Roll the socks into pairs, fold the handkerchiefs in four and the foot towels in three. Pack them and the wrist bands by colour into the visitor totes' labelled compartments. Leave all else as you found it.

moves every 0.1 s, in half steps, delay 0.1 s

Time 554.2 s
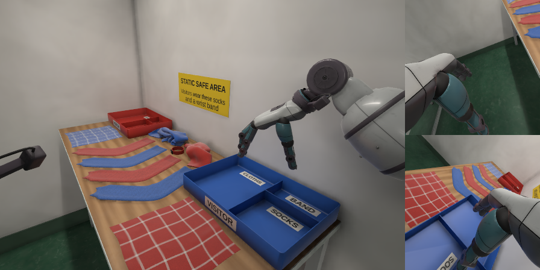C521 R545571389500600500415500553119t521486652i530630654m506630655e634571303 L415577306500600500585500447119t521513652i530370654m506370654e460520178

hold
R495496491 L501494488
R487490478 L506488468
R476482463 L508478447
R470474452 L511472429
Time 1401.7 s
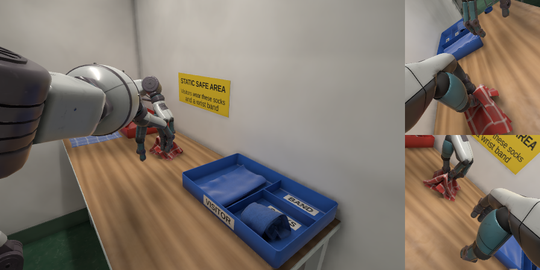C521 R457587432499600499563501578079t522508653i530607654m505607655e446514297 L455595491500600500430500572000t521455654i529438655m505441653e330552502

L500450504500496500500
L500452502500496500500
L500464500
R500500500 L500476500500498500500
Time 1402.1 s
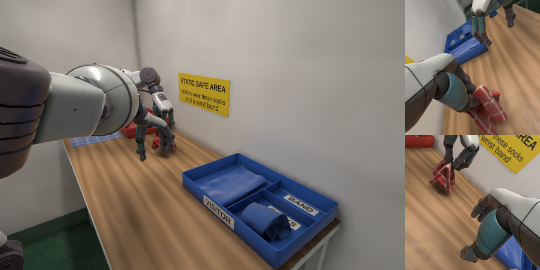C521 R457588432499600499563501578079t522508653i530607654m505607655e446514297 L455585492500600500428500570000t521455654i529438655m505441653e330550505

L498490500
L500496500
hold
hold
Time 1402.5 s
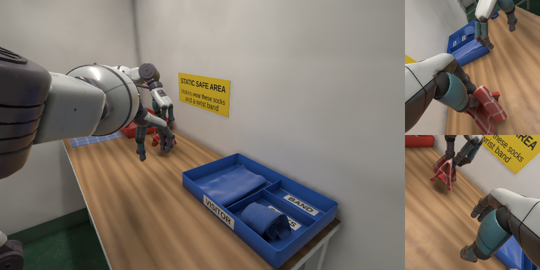C521 R457588432499600499563501578079t522508653i530607654m505607655e446514297 L455582492500600500428500569000t521455654i529438655m505441653e330550505

hold
hold
hold
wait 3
B502505500
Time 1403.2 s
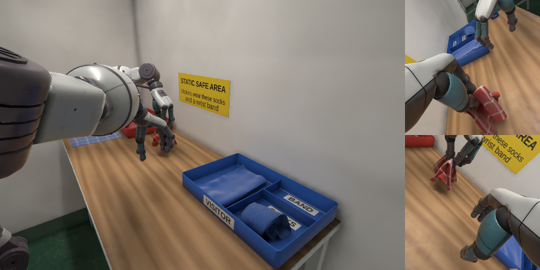C521 R457587432499600499563501578079t522508653i530607654m505607655e446514297 L455582492500600500428500569000t521455654i529438655m505441653e330550505

B505513500
B508522500
B511528500
B512531500
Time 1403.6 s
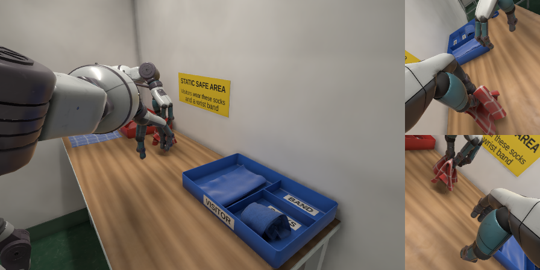C521 R455587440499600500563501578079t522508653i530607654m505607655e444514305 L453582499500600500428500569000t521455654i529438655m505441653e328550513

L500502504 B512530500
B510527500
B508520500
B505512500
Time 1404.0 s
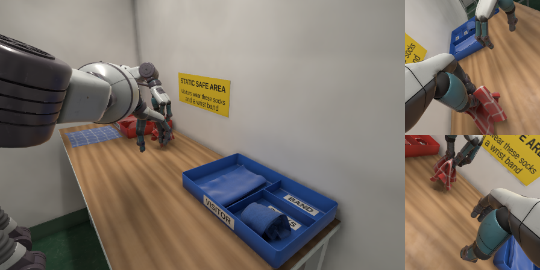C521 R451588452499600499563501578079t522508653i530607654m505607655e441514317 L450583512500600500428500569000t521455654i529438655m505441653e325550525

hold
hold
hold
hold
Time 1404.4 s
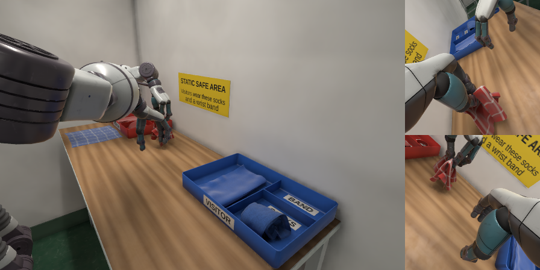C521 R451588453499600499563501578079t522508653i530607654m505607655e441514318 L450583512500600500428500569000t521455654i529438655m505441653e324550526

L500500502
hold
hold
hold
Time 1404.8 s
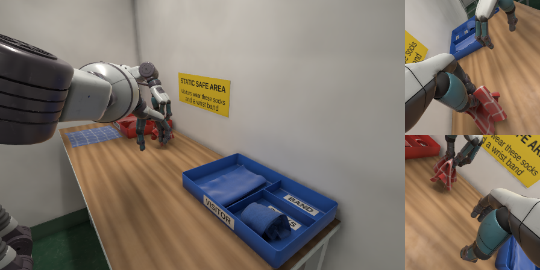C521 R451588453499600499563501578079t522508653i530607654m505607655e441514318 L450583513500600500428500569000t521455654i529438655m505441653e324550526

hold
hold
hold
hold
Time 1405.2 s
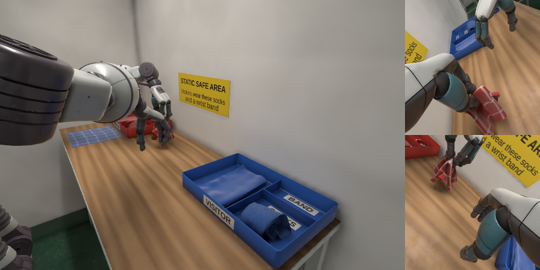C521 R451587453499600499563501578079t522508653i530607654m505607655e441514318 L450583513500600500428500569000t521455654i529438655m505441653e324550526

hold
hold
hold
hold
hold
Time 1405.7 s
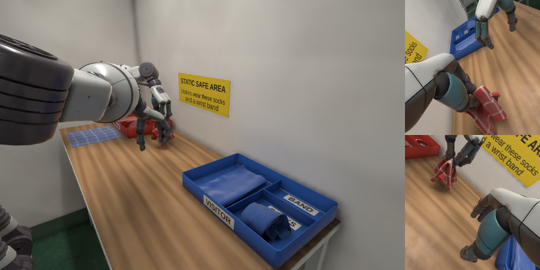C521 R451588453499600499563501578079t522508653i530607654m505607655e441514318 L450583513500600500428500569000t521455654i529438655m505441653e324550526

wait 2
L483484508500492498500
L462478514500486498500
L439478521500478500500
L425486521500474500500
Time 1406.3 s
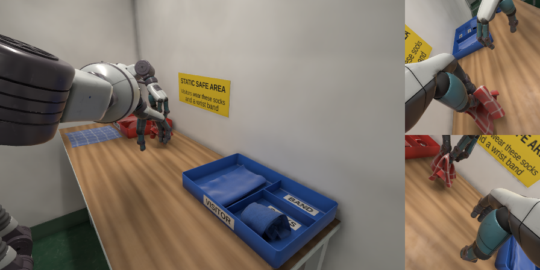C521 R451588453499600499563501578079t522508653i530607654m505607655e441514318 L443579515501600500422500562000t521455654i529438655m505441653e316552529

L416484524500472500500
L415488522500470500500
L413490520500470500500
L410494515498470502500
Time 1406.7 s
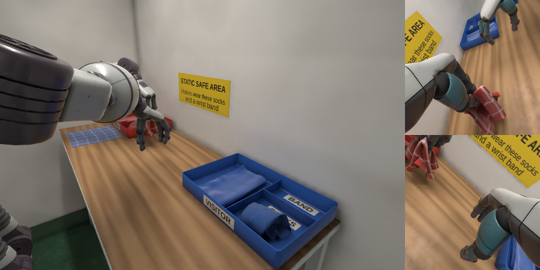C521 R451588453499600499563501578079t522508653i530607654m505607655e441514318 L425577520501600501410501544000t520455654i529438655m505441653e295556533

L408494513498472502500
L408496511500472502500
L408500509500472500500
L408502509500472500500
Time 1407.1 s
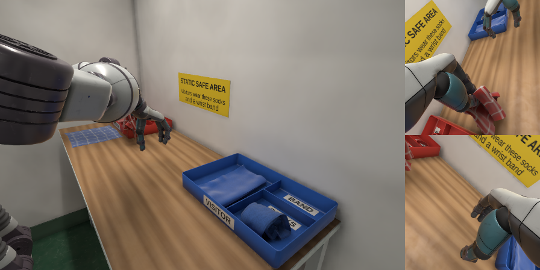C521 R451587453499600499563501578079t522508653i530607654m505607655e441514318 L406576522501600501403501524000t520455654i529438655m505441653e274557535

L408502509500474502500
L410502511500474502500
L413502520500474502500
L418504528500474502500t505466486e408486491
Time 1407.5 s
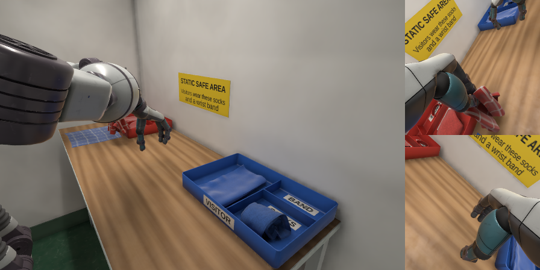C521 R451588453499600500563501578079t522508653i530607654m505607655e441514318 L387576525501600501400501505000t520455654i529438655m505441653e252555534

L425502539500476500500e414482492
L430506548500476500500e418476494
L434506561500476502500e426470497
L437504567500478502500
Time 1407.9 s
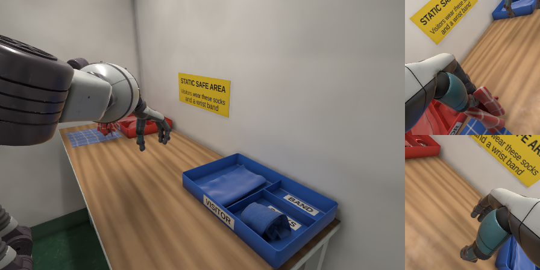C521 R451588453499600499563501578079t522508653i530607654m505607655e441514318 L372577535501600501401501487000t520454654i529438655m505441653e235551533

L441506571500478502500
L441510571500478500500
L443506574500478500500
L441504573500478500500
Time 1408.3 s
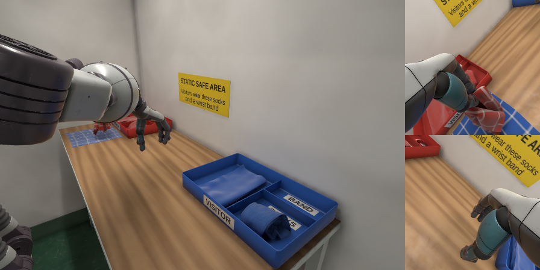C521 R451588453499600499563501578079t522508653i530607654m505607655e441514318 L360578550501600500404501472000t520454654i529438655m505441653e222543532

L441506571502476502500e453478488
L443508572502476502500
L445508572500478500500
L446508576500480500500
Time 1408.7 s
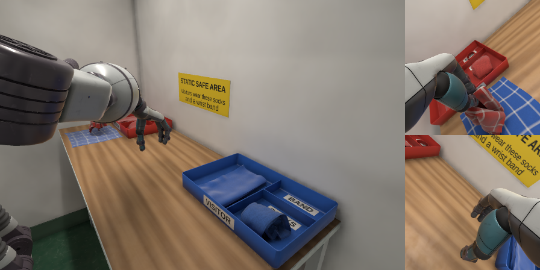C521 R451588453499600499563501578079t522508653i530607654m505607655e441514318 L348579566501600500410501456000t520454654i529438655m505441653e213539530

L446512576502480502500
L451512575502482502500
L500500500500500500500
L498500504
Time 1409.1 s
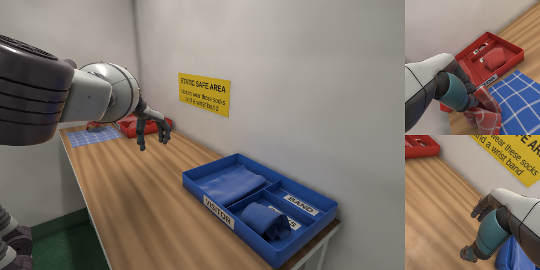C521 R451588453499600499563501578079t522508653i530607654m505607655e441514318 L343580573501600500413501451000t520454654i529438655m505441653e210537529

hold
hold
hold
hold
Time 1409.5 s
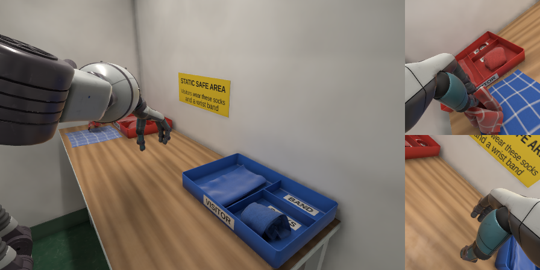C521 R451588453499600499563501578079t522508653i530607654m505607655e441514318 L343580573501600500413501450000t520454654i529438655m505441653e210537529

hold
L502496500e505516491
L502492502e515542478
L502492502e522562466
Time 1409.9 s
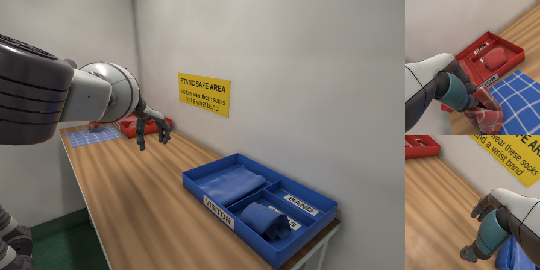C521 R451587453500600500563501578079t522508653i530607654m505607655e440513318 L343579573501600500413501451000t520454654i529438655m505441653e211541527

L500498500500500500500e527568463
Le531566461
Le535564462
L502498500502500500500e539560462
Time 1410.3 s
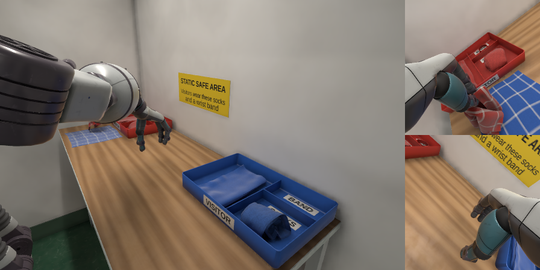C521 R451587453500600500563501578079t522508653i530607654m505607655e441513318 L343578574502600500413502451000t520454654i529438655m505441653e217554519

Le541560461
Le545558461
L502498500e549554464
Le551552462
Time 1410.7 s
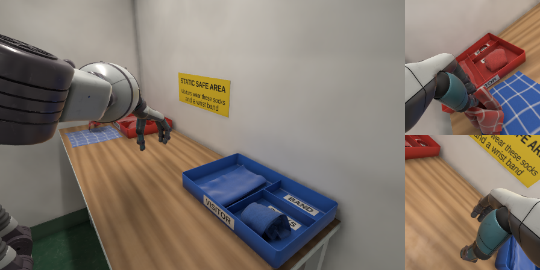C521 R451588453499600499563501578079t522508653i530607654m505607655e441514318 L343579573502600500413502451000t520454654i529438655m505441653e226567510

Le553548464
Le537532476
hold
hold
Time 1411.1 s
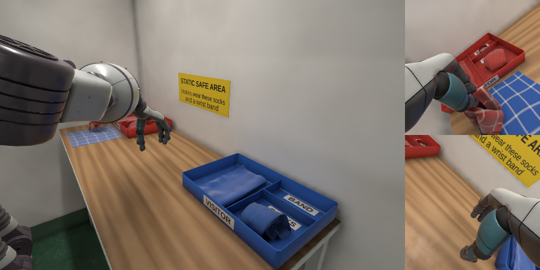C521 R451588453499600499563501578079t522508653i530607654m505607655e441514318 L343579573502600500413502451000t520454654i529438655m505441653e234574505

hold
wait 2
R500500500
hold
hold
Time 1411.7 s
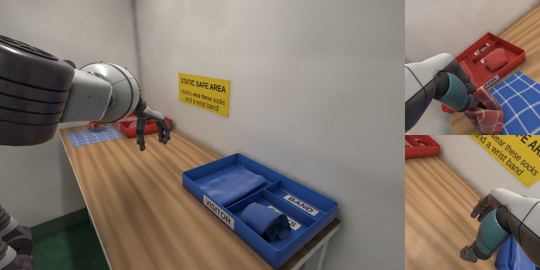C521 R451588453499600499563501578079t522508653i530607654m505607655e441514318 L343579573501600501413502451000t520454654i529438655m505441653e234573505

hold
hold
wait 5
L510500487500502500500
L519498474500506500500
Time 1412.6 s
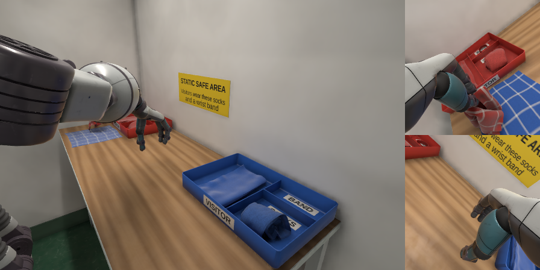C521 R451587453499600499563501578079t522508653i530607654m505607655e441514318 L344579573502600500413502451000t520454654i529438655m505441653e234573505

L529498461500508500500
L536496454500508500500
L541496449498510500500
L541496445498512500500e525510497
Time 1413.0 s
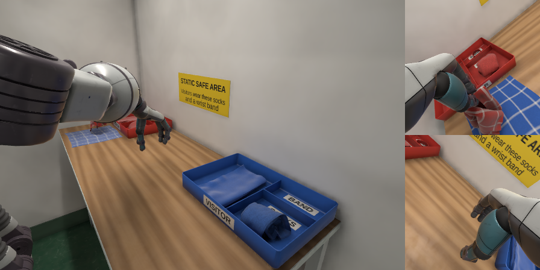C521 R451587453499600499563501578079t522508653i530607654m505607655e441514318 L351578563501600500410501456000t520454654i529438655m505441653e237575505

L541496445500512500500e527510497
L541498447500510502500e526508499
L543498445500510502500e526508501
L543496445498512500500e528508499
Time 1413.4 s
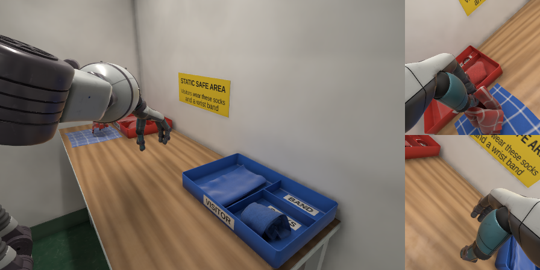C521 R451587453500600499563501578079t522508653i530607654m505607655e441514318 L359577552500600500407501464000t520454654i529438655m505441653e242576505

L541498445498512500500e529510497
L541496447500512500500
L543496447500510500500
L543496447498510500500
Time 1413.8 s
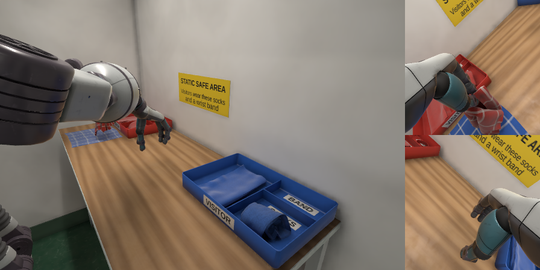C521 R451588453499600499563501578079t522508653i530607654m505607655e441514318 L368577540500600500404500471000t520454654i529438655m505441653e248578505

L545496447498512500500
L546496451500512500500
L550498456500512500500
L553498460498514500500e550508500
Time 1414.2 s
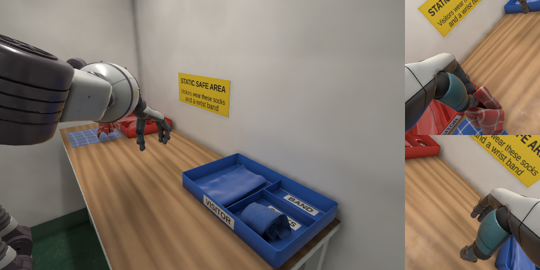C521 R451587453499600499563501578079t522508653i530607654m505607655e441514318 L377576530500600500402500479000t520454654i529438655m505441653e257579506

L555498464498514500500
L558498469500514500500
L560500471500514498500
L561500475500514498500
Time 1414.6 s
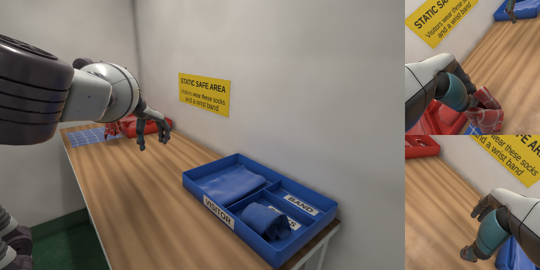C521 R451587453499600499563501578079t522508653i530607654m505607655e441514318 L389576523500600500401500490000t520454654i529438655m505441653e268580507

L563500477498514500500
L567498480498516500500
L567500480500516498500
L565500478500514498500
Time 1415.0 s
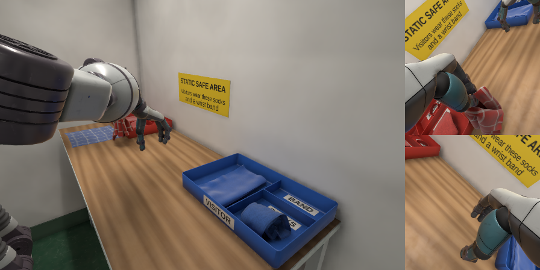C521 R451587453499600499563501578079t522508653i530607654m505607655e441514318 L403576518499600499400499501000t520454654i529438655m505441653e281578508

L565500478500514498500e561494497
L565500482500516498500e563492498
L567502482500516500500
L566504484500514500500
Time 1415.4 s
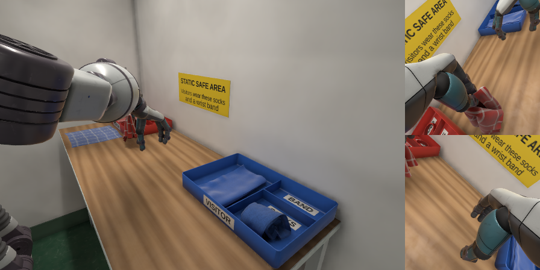C521 R451588453499600499563501578079t522508653i530607654m505607655e441514318 L417577514499600500401499512000t520454654i529438655m505441653e294577508

L566504486500514498500
L564506488500514498500
L566508488500516498500
L566508490500516498500
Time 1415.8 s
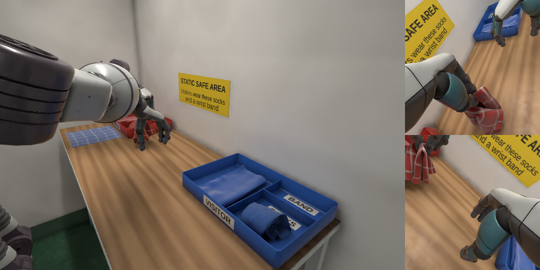C521 R451587453499600499563501578079t522508653i530607654m505607655e441514318 L431578511499600500403499522000t520454654i529438655m505441653e306573509

L560508491500514498500
L551508494500512498500
L541506495500508498500
L531504498500506500500
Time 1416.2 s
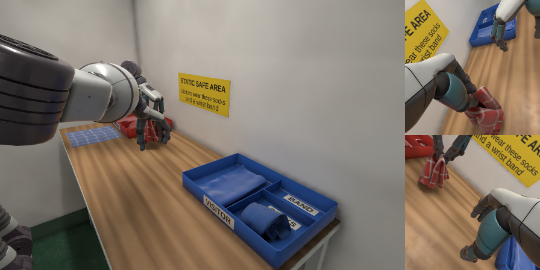C521 R451588453499600499563501578079t522508653i530607654m505607655e441514318 L442580510500600500405500531000t520454654i529438655m505441653e316569508

L514502498
L504502498
L500500500500500498500
hold
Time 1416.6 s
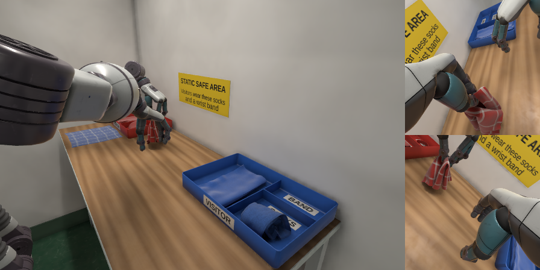C521 R451588453499600499563501578079t522508653i530607654m505607655e441514318 L444580509500600500405500532000t520454654i529438655m505441653e318568508

hold
hold
hold
hold
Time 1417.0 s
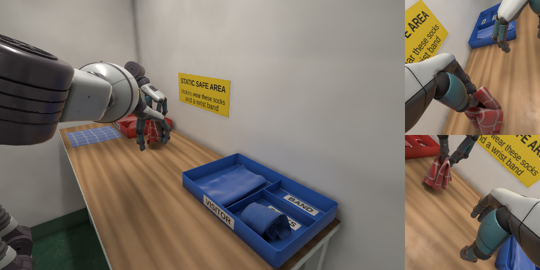C521 R451587453499600499563501578079t522508653i530607654m505607655e441514318 L444580509500600500405500532000t520454654i529438655m505441653e318568508

hold
hold
hold
hold
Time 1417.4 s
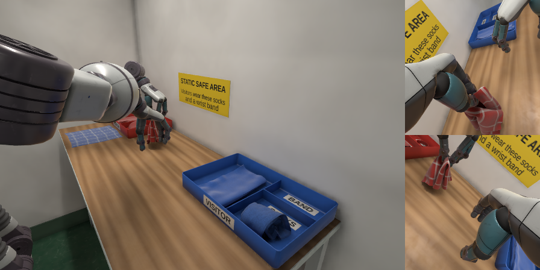C521 R451587453499600499563501578079t522508653i530607654m505607655e441514318 L444580510500600500405500532000t520454654i529438655m505441653e318568508

hold
R504492502504500502500i500499500m500499500 L500496500500496500500
R505486505507502507500t500504500i500495500m500496500 L498492500500492500500
R507486507511504509500t500507500i500492500m500492500 L498488498500490500500
R507490509512504514500t500510500i500490500m500490500 L498488498500488500500
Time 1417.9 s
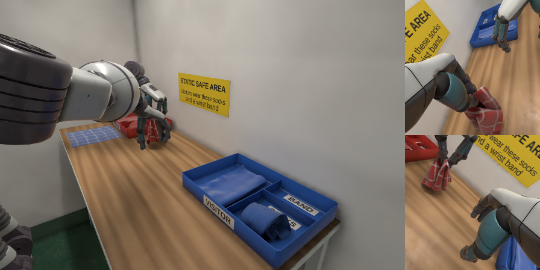C521 R452586454496600503564500577074t522510653i530604654m505605655e440513317 L444579510500600500404500529000t520454654i529438655m505441653e317569508

R507492507514504516500t500511500i500490500m500489500 L498486498500486500500
R507492507516504516500t500510500i500489500m500489500 L498484500500484500500
R507492507516504516500t500509500i500489500m500489500 L498484500500484500500
R509492507514504516500t500509500i500495500m500494500 L496484500500484500500e495498507
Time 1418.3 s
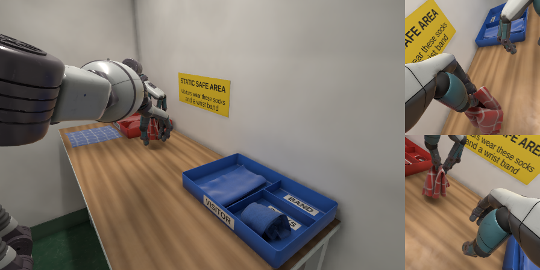C521 R453584456486598513566499575047t522523653i530590655m505591655e439512314 L443576509500600499402500519000t520454654i529438655m505441653e317570506

R509492509514504516500t500503500i500496500m500495500 L498484500502484500500e492492517
R507492509516506516500t500505499i500495499m500496499 L498484500502484500500e494490519
R507492509516506516500t499500500i500499500m500499500 L498484498500484500500e497496508
R507492507514504516500t499503500i500500501 L496484500500484500500
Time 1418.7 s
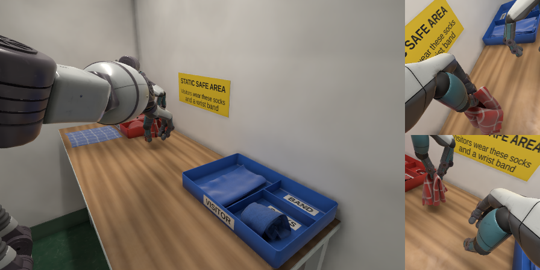C521 R454582458476594524568499573034t522530653i530583654m505584654e438512312 L443572509500600500400500507000t520454654i529438655m505441653e316568509

R507492507514504516500t500508498i500496499m500498499 L498484498500484500500
R507494507516504516500t500501500i500499500m501500500 L498484498500484500500
R507494509516504516500t500499500i500501500 L498486498500484500500
R509494511514504516500m500501500 L498484498500486500500
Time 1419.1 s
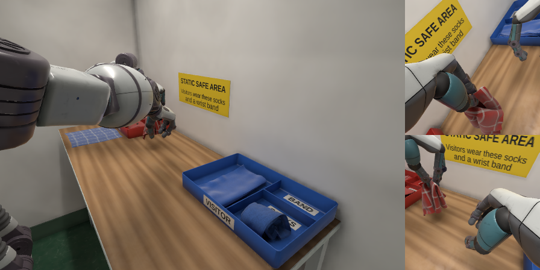C521 R455580461466587535570499571029t521533653i530582654m506583654e437512310 L442569509500600500400500495000t520454654i529438655m505441653e317569508

R506492513516506516500 L498482498500486500500
R506494515516506516500 L498484500500484500500
R506496515516504514500 L498484500502484500500e506496503
R506494519516504514500 L498482500502484500500e505490513
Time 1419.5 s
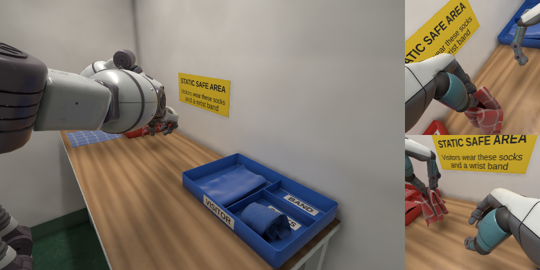C521 R456578464458578545573499569032t521531653i530584655m506584654e437514311 L442566508501600499401501484000t520454654i529438655m505441653e318569507

R506496519516504514500 L498482500500484500500e504486517
R504496521516504514500 L498482498500484500500e504486515
R504496519516504514500 L500480500500484500500e509490509
R504496519516506514500 L498482498500484502500
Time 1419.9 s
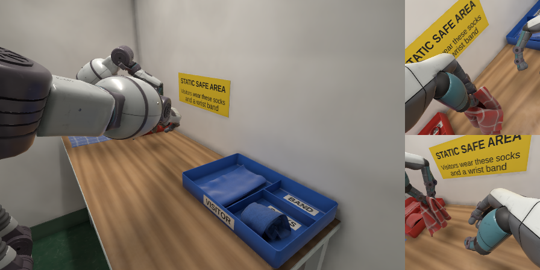C521 R457577468452568555574499567032t521531653i530584655m506584654e437516312 L442562508501600500404501473000t520454654i529438655m505441653e319567510

R506498519516506514500 L498484498500484502500
R506494521518506514500 L500478498500484500500
R506494521516504514500 L500478500500484500500e512490503
R504498521516504514500 L498482500502484500500e508486513
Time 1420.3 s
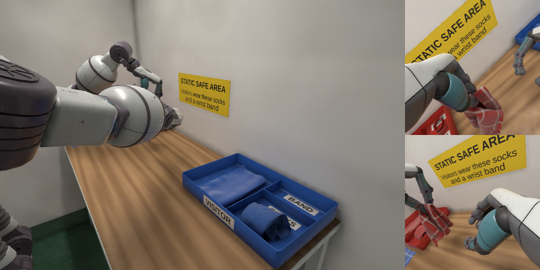C521 R458575473447555565577498564032t521531653i530584655m506584654e435522314 L441558508501600499408500462000t520454654i529438655m505441653e322566509

R504496521516504514500 L498480500502484500500e508482517
R504500521516506514500 L498482498500484500500e508484515
R504496521518506514500 L500480498500484500500
R504498521516506514500 L500482500500486502500
